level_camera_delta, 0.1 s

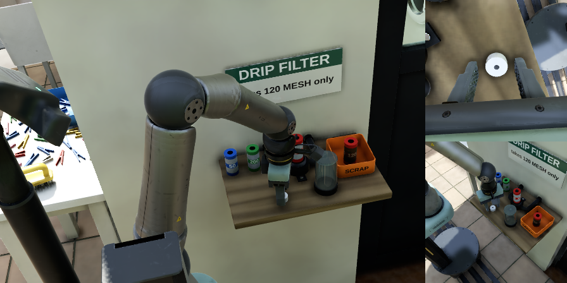R 57 929 904, 0 100 0, -19 0 -98, 45. Camera 952, -8 63 77, 99 13 0

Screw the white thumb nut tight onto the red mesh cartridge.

R500507500
